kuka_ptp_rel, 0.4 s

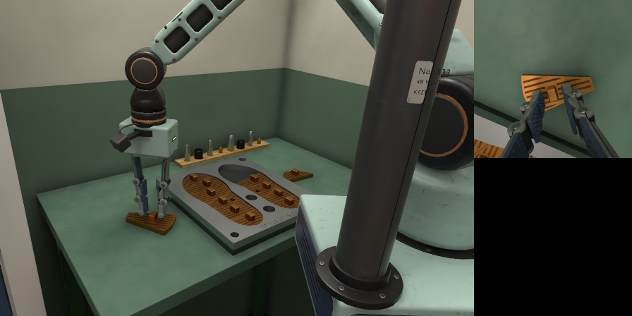R joints -29 47 43 105 -44 46 -75, 264 427 895, 0 0 -100, 17 99 0, 28. Torso joints 398. Base. Camera -376 280 1284, 92 -3 -39, -1 -100 5

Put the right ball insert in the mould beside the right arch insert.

PTP_REL {A1 -0.50, A2 0.86, A3 -0.75, A4 -0.04, A5 -0.67, A6 -0.79, A7 0.51}
GRIP(0.0)
